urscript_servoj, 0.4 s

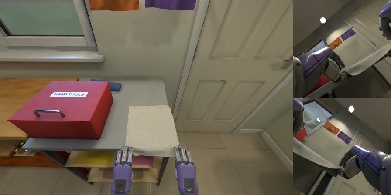R joints 48 43 -106 109 -87 -102 114, 355 -126 856, 93 -1 -37, 37 0 93, 11, tips 16 36 123, 21 60 124, 4 63 125, -12 60 121. L joints -3 20 -40 107 -127 -53 123, 352 71 856, 93 -1 -37, -37 0 -93, 17, tips 16 -31 123, 21 -63 125, 4 -63 125, -13 -61 122. Torso joints 451. Base. Head 0 42. Camera 161 0 1343, 74 0 -67, 0 -100 0
servoj([0.8323, 0.7490, -1.8508, 1.9099, -1.5169, -1.7767, 1.9971]) # right
rq_move(226) # right
set_thumb([0.016, 0.036, 0.123]) # right
set_index([0.021, 0.060, 0.124]) # right
set_middle([0.004, 0.063, 0.125]) # right
set_ring([-0.012, 0.060, 0.121]) # right
servoj([-0.0567, 0.3408, -0.6983, 1.8666, -2.2159, -0.9288, 2.1552]) # left
rq_move(211) # left
set_thumb([0.016, -0.031, 0.123]) # left
set_index([0.021, -0.063, 0.125]) # left
set_middle([0.004, -0.063, 0.125]) # left
set_ring([-0.013, -0.061, 0.122]) # left
set_torso([0.451])
set_base([0.000, 0.000, 0.0000])
set_head([0.0008, 0.7327])

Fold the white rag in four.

rq_move(247) # right
set_thumb([0.015, 0.038, 0.124]) # right
set_index([0.021, 0.054, 0.125]) # right
set_middle([0.004, 0.056, 0.125]) # right
set_ring([-0.012, 0.052, 0.121]) # right
servoj([-0.0577, 0.3331, -0.6975, 1.8646, -2.2157, -0.9329, 2.1488]) # left
rq_move(233) # left
set_thumb([0.015, -0.034, 0.124]) # left
set_index([0.021, -0.057, 0.125]) # left
set_middle([0.004, -0.057, 0.125]) # left
set_ring([-0.013, -0.052, 0.122]) # left
